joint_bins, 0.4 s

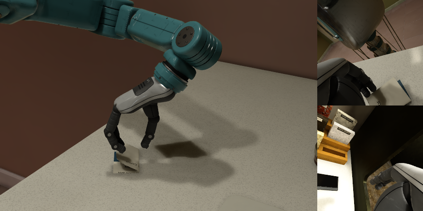R joints 113 5 -95 95 -110 86 -88, 483 52 214, 0 0 -100, 100 0 0, 96, tips 15 -12 123, 21 106 124, 4 106 125. L joints -53 55 59 111 110 -104 -104, 169 471 52, -1 -3 -100, 17 99 -3, 30, tips 15 -24 124, 21 -70 125, 4 -70 125. Torso joints 343. Camera 855 221 470, -83 36 -42, 39 92 3

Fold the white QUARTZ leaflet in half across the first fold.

128 128 128 128 128 128 128 255 128 128 128 128 128 128 128 128 128 127 124 123 134 119 134 128 65 128 128 128 128 130 128 128 129 128 128
